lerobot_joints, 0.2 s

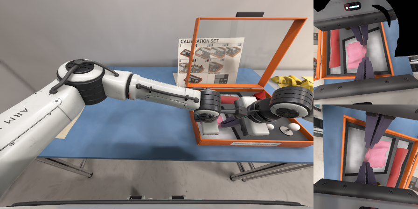R joints 81 80 -89 132 67 -73 -34, 408 -321 44, 34 0 -94, 94 -1 34, 3. L joints 90 -11 -101 86 67 -58 11, 410 -240 46, 30 -42 -86, -94 2 -33, 3. Torso joints 344. Base. Head 0 48. Camera 149 0 472, 67 0 -74, 0 -100 0
{"right_j1.pos": 80.6, "right_j2.pos": 80.2, "right_j3.pos": -89.1, "right_j4.pos": 131.8, "right_j5.pos": 67.3, "right_j6.pos": -73.0, "right_j7.pos": -34.3, "right_grip.pos": 3, "left_j1.pos": 90.1, "left_j2.pos": -11.1, "left_j3.pos": -100.9, "left_j4.pos": 85.9, "left_j5.pos": 66.9, "left_j6.pos": -57.8, "left_j7.pos": 10.8, "left_grip.pos": 2, "t1.pos": 344.2, "forward.pos": 0.0, "left.pos": 0.0, "turn_left.pos": 0.0, "pan.pos": -0.1, "tilt.pos": 47.9}

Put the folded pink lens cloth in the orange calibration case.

{"right_j1.pos": 79.9, "right_j2.pos": 80.9, "right_j3.pos": -89.5, "right_j4.pos": 132.8, "right_j5.pos": 66.0, "right_j6.pos": -72.5, "right_j7.pos": -33.5, "right_grip.pos": 2, "left_j1.pos": 90.8, "left_j2.pos": -11.7, "left_j3.pos": -102.4, "left_j4.pos": 86.6, "left_j5.pos": 66.6, "left_j6.pos": -57.3, "left_j7.pos": 12.7, "left_grip.pos": 0, "t1.pos": 343.4, "forward.pos": -0.1, "left.pos": 0.0, "turn_left.pos": 0.0, "pan.pos": -0.1, "tilt.pos": 47.9}
